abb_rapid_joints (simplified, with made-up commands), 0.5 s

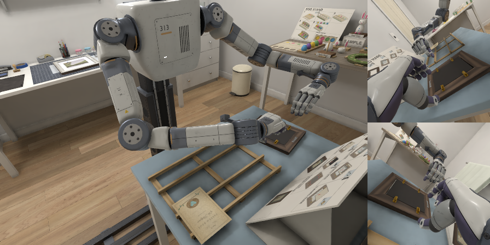R joints 43 13 -58 79 97 -50 -62, 489 141 81, -4 50 -87, -6 86 50, 35, tips 15 12 124, 15 81 125, 7 43 74, -10 40 66, -21 39 60. L joints 20 50 -13 71 118 -91 -93, 477 346 80, 3 -50 -87, -6 86 -50, 54, tips 15 -12 124, 21 -81 125, 4 -81 126, -12 -82 122, -28 -84 109. Torso joints 725. Base. Camera 813 -448 571, -69 45 -57, 59 80 -7
T_ROB_R: MoveAbsJ [42.9,13.2,-58.5,79.5,96.9,-50.4,-62.0], v10, fine, tool0;
T_ROB_R: g_MoveTo 34.9;
T_ROB_R: Set_thumb [15.1,12.2,124.0];
T_ROB_R: Set_index [14.9,81.1,125.2];
T_ROB_R: Set_middle [6.7,43.1,74.4];
T_ROB_R: Set_ring [-9.7,40.4,65.9];
T_ROB_R: Set_little [-21.1,38.8,59.8];
T_ROB_L: MoveAbsJ [19.7,50.1,-13.3,71.0,118.2,-91.3,-92.9], v10, fine, tool0;
T_ROB_L: g_MoveTo 53.8;
T_ROB_L: Set_thumb [14.7,-12.4,124.2];
T_ROB_L: Set_index [20.9,-81.0,125.4];
T_ROB_L: Set_middle [3.7,-81.4,125.6];
T_ROB_L: Set_ring [-12.4,-81.7,121.9];
T_ROB_L: Set_little [-27.8,-83.9,109.3];
Set_torso [725.3];
Set_base [0.0,0.0,0.0];

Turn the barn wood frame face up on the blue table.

T_ROB_R: MoveAbsJ [37.3,16.7,-63.9,92.0,90.9,-45.2,-56.3], v200, fine, tool0;
T_ROB_R: Set_thumb [15.1,12.1,124.0];
T_ROB_R: Set_middle [6.7,43.1,74.5];
T_ROB_R: Set_ring [-9.8,40.5,65.7];
T_ROB_R: Set_little [-20.8,38.7,59.8];
T_ROB_L: MoveAbsJ [-8.3,55.1,-0.7,93.8,122.1,-77.4,-91.7], v300, fine, tool0;
T_ROB_L: g_MoveTo 53.6;
T_ROB_L: Set_thumb [14.8,-12.5,124.3];
T_ROB_L: Set_middle [3.8,-82.0,125.4];
T_ROB_L: Set_little [-27.8,-84.1,109.3];
